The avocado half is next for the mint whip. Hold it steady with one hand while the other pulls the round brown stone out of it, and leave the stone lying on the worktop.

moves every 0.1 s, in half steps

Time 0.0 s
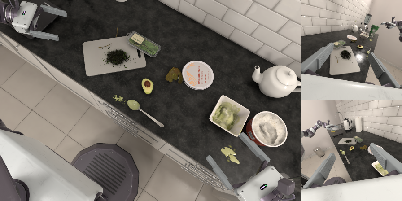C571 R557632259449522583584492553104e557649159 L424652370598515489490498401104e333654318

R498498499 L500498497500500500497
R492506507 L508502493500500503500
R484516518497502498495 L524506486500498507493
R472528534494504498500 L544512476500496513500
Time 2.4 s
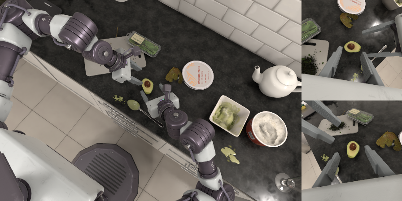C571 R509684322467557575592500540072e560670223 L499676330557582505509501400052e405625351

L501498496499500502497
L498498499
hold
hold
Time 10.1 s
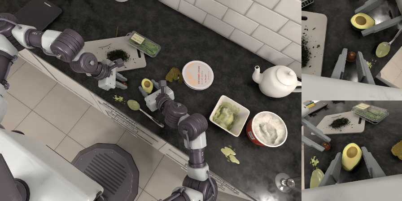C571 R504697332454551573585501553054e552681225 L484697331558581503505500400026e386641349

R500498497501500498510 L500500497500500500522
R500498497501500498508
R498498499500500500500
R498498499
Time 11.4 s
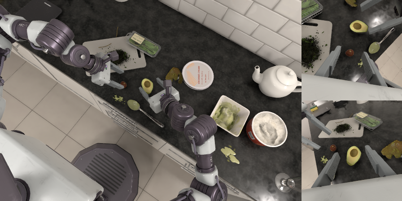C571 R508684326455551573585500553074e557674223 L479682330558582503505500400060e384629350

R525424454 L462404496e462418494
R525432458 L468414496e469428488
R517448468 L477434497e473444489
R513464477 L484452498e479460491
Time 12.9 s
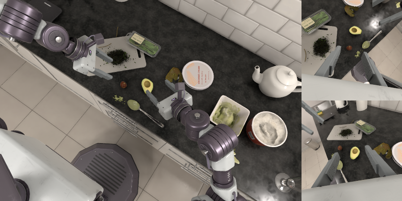C571 R514668317454551573585500553074e565662217 L471662330557582503505500400060e375611347

done
